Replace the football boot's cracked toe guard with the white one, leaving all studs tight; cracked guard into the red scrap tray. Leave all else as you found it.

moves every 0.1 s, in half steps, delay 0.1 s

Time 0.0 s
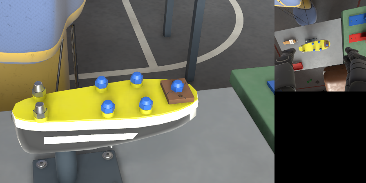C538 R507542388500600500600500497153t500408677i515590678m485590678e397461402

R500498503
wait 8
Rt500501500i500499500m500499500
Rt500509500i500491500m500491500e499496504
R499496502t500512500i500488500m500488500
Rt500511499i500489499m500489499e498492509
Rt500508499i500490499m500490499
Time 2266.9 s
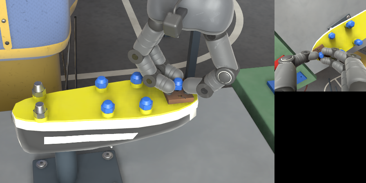C538 R521597381500600500410500543007t500484659i515513660m485512661e417464396

Rt500496500i500506500m500509499
Rt500497500
Rm500504500
hold
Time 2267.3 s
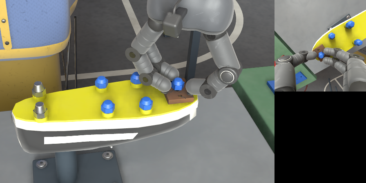C538 R521597381500600500410500543019t500479659i515519660m485520660e417464396

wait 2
R500498503500502500500t500505500i500496500m500496500
Rt500506500i500495500m500495500
R499498502500502500500i500495500m500495500
Rt500504500i500495500m500495500
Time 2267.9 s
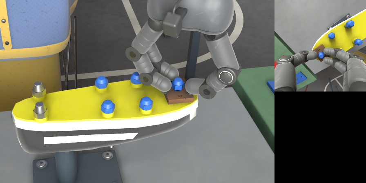C538 R521597381500600500410500544014t500482659i515518660m485518660e417464396

Rt500503500i500495500m500495500
Rt500498500i500495500m500495500
Ri500495500m500494500
Ri500500499m500494500
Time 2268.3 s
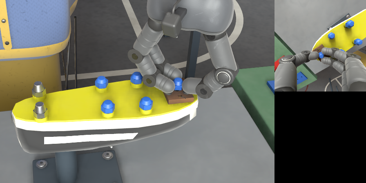C538 R521597381500600500410500545006t500484659i515512660m485513661e417464396

R500498503t500501500i500499500m500499499
R500500503500498500500t500503499i500498499m500499498
Rt500505498i500496498m500497497
R502498501500498500500t500503498i500497498m500498498
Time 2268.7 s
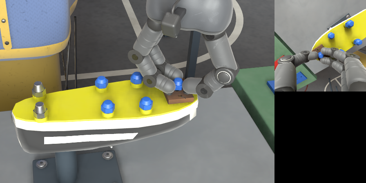C538 R520597381500600500410500544004t500484658i515511660m485511660e417464396

Rt500500499i500499500m500499500
Rt500498501i500502501m500501501
Rt500496501i500503501m500502501
Rt500495500i500504500m500504500
Rt500495500i500505500m500505500
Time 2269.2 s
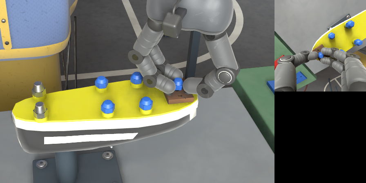C538 R521597381500600500410500543007t500482659i515512661m485512661e417464396

Rt500496500i500509499m500510499
Rt500499500m500508499
Ri500504500m500504500
hold
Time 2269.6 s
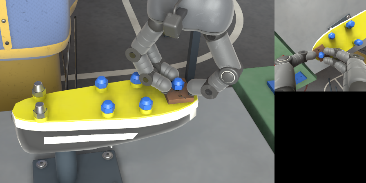C538 R521597381500600500410500543020t500477659i515520660m485520660e417464396

Rm500499500
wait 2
R498498503500502500500t500504500i500496500m500496500
R498498503500504500500t500505500i500495500m500495500
Ri500495500m500495500
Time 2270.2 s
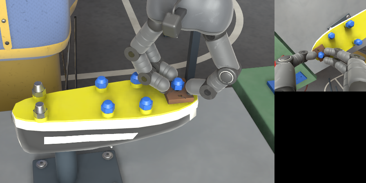C538 R520597381500600500410500545015t500481658i515518660m485518660e416464396

Rt500503500i500495500m500495500
Rt500503500i500495500m500495500
Rt500503500i500495500m500495500
Rt500498500i500495500m500495500
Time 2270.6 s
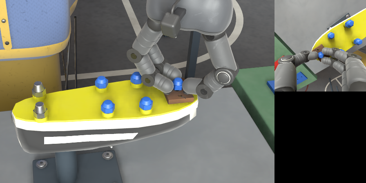C538 R520597381500600500411500545007t500484659i515513660m485513660e416464396

Ri500498500m500495500
Rt500501499m500499499
R502498501500498500500t500504498i500498498m500499498
R502498501500496500500t500505498m500499498
Rt500503499i500498499
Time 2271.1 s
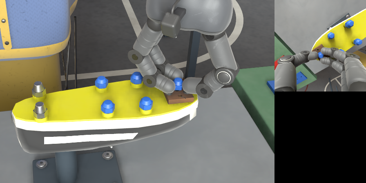C538 R520597381500600500410500544005t500484658i515511660m485511660e416464396

Rt500499500i500499500m500499500
Rt500498501i500501501m500500501
Rt500496500i500503500m500502500
Rt500495500i500504500m500503500
Rt500495500i500505500m500505500
Rt500496500i500508500m500510500
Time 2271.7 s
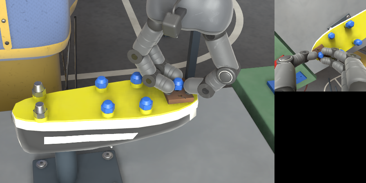C538 R521597381500600500410500543010t500480658i515513660m485513660e417464396

Rt500499500i500506500m500507500
hold
hold
hold
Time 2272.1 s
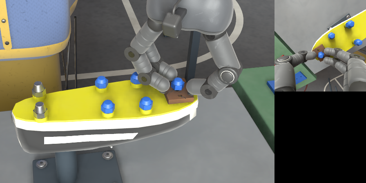C538 R521597381500600500410500543021t500478658i515521660m485521660e417464396

hold
R499498502500502500500t500506500i500495499m500495499e502500501
R499498502498504499500
Rt500505500i500495500m500495500
Rt500504500i500495500m500495500
Rt500498500i500495500m500495500
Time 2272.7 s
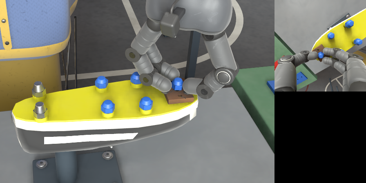C538 R520597381500600499411501545011t500483658i515516660m485516660e416464396

Ri500495500m500495500
Ri500495500m500495500
Ri500495500m500495500
Rt500501500i500500499m500499500
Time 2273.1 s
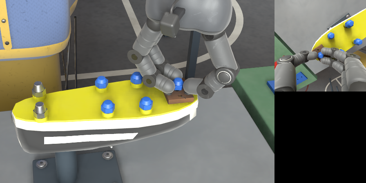C538 R520597381500600499411501545007t500481658i515510660m485511661e416464396

R502498501500498500500t500503499i500499499m500499499
R503498500500496500500t500505498i500498498m500498498
Ri500497498m500497497
Rt500502499i500500499m500500498
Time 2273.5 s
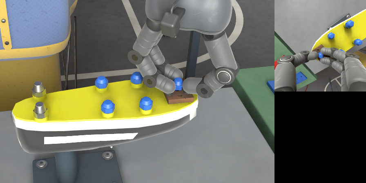C538 R520597381500600500410501543005t500484658i515510660m485511660e416464396

Rt500497500i500506500m500505499
Rt500494501i500510500m500509500
R499498502t500494501i500510500m500509500
Rm500507501
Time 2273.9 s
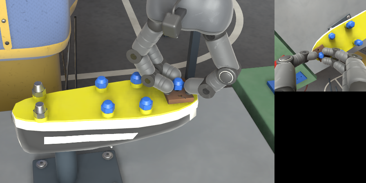C538 R521597380500600499410501543014t500480658i515517660m485517659e416464396

Ri500502500m500502500
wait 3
R500498503
R500498503500502500500t500505500i500496500m500496500
R500498503500504500500t500506500
